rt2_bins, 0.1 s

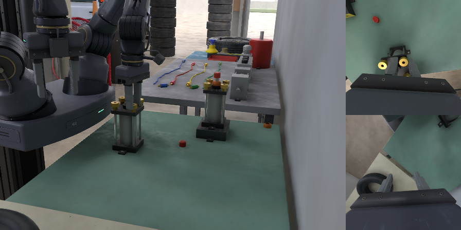R 311 -290 275, -1 0 -100, 57 82 0, 60. L 326 15 161, 0 0 -100, -12 -99 0, 29. Base. Camera 814 -864 473, -36 88 -33, 92 38 3

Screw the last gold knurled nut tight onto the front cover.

0 128 128 128 128 128 128 117 128 129 135 128 128 133 188 128 128 128
